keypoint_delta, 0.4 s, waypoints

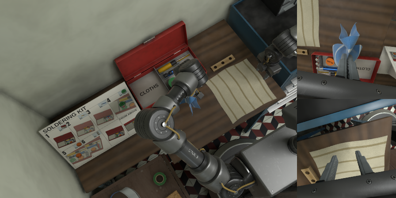R 372 1361 585, -6 100 -3, 48 0 -88, 44. L 8 1219 455, 0 100 0, -92 0 -39, 2. Base. Camera 1428, -12 94 33, 99 13 0

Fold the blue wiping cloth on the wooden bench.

R500500500 L506468513503501502496501496 B500500500
